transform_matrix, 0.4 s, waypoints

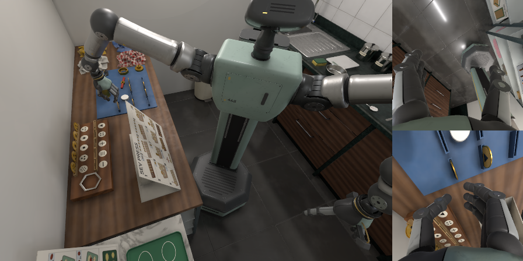R 83 -745 912, -5 13 -99, -38 92 14, 23, tips 0 -21 145, 23 20 146, 0 19 147, -23 20 146. L 435 372 1035, 0 0 -100, 0 -100 0, 126, tips 0 76 145, 23 -74 147, 0 -74 147, -23 -74 147. Base. Camera 730 -34 1706, -59 -16 -79, -32 95 4
right matrix: -0.925 -0.375 -0.052 0.083 -0.379 0.916 0.134 -0.745 -0.003 0.143 -0.990 0.912; gripper: 0.023; thumb: 0.000 -0.021 0.145; index: 0.023 0.020 0.146; middle: 0.000 0.019 0.147; ring: -0.023 0.020 0.146
left matrix: 1.000 0.000 -0.002 0.435 0.000 -1.000 0.000 0.372 -0.002 0.000 -1.000 1.035; gripper: 0.126; thumb: 0.000 0.076 0.145; index: 0.023 -0.074 0.147; middle: 0.000 -0.074 0.147; ring: -0.023 -0.074 0.147
base: 0.000 0.000 0.000

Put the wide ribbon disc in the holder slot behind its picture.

right matrix: -0.793 -0.603 -0.082 0.050 -0.609 0.785 0.114 -0.749 -0.004 0.140 -0.990 0.882; index: 0.023 0.019 0.146; middle: 0.000 0.020 0.147
left matrix: 1.000 0.000 -0.002 0.435 0.000 -1.000 -0.001 0.372 -0.002 0.001 -1.000 1.035
